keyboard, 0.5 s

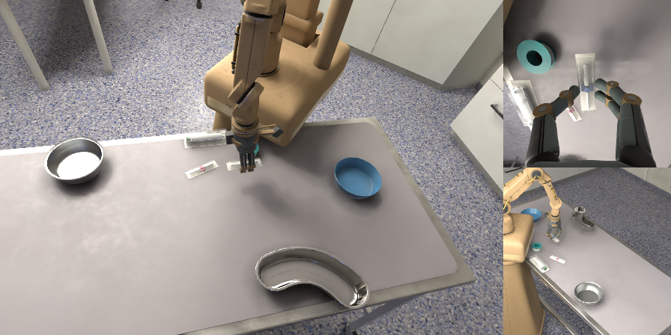R 49 643 497, 7 100 1, 23 0 -97, 19, tips 0 -17 122, 10 17 123, -10 17 123. Camera 1529, 8 80 60, 99 -11 0

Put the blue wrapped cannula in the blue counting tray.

> d125 f2 s12 x15
